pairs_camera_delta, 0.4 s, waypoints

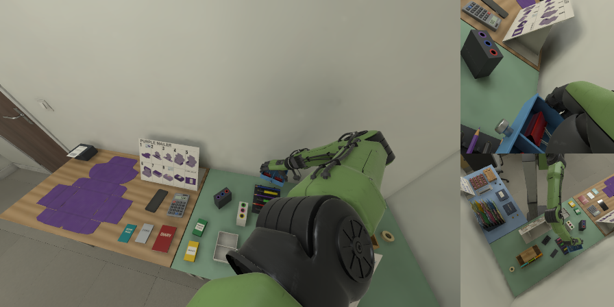R 241 123 861, 8 61 79, -89 -31 33, 96, tips 17 -25 116, 22 117 117, 4 115 121, -12 114 118. Base. Head -49 46. Camera 914, 0 -70 -72

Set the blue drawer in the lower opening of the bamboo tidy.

position x=+1 y=+0 z=+0 rotation rx=+0.0 ry=+0.3 rz=+0.4 thumb thumb_x=-6 thumb_y=+5 thumb_z=+1 index index_x=+0 index_y=-15 index_z=+6 middle middle_x=+0 middle_y=-11 middle_z=+2 ring ring_x=+1 ring_y=-13 ring_z=+4 | base forward=+0 left=+0 turn_left=-13.4
